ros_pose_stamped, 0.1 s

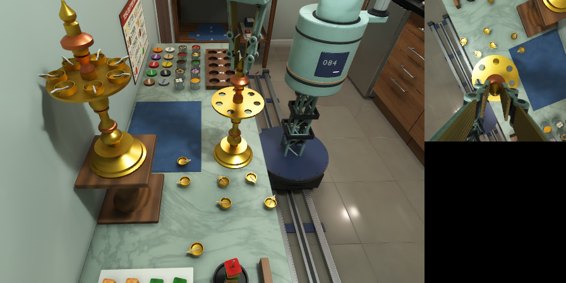R 528 -464 376, 0 0 -100, -52 -86 0, 25. Camera 1197 -564 726, -71 2 -70, 3 100 1
pose: {position: {x: 0.5279, y: -0.4643, z: 0.3759}, orientation: {x: -0.963, y: 0.269, z: -0.001, w: 0.001}}
gripper: {position: 0.0251}

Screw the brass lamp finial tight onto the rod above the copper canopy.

pose: {position: {x: 0.5278, y: -0.4643, z: 0.3769}, orientation: {x: -0.962, y: 0.273, z: -0.001, w: 0.001}}
gripper: {position: 0.0394}
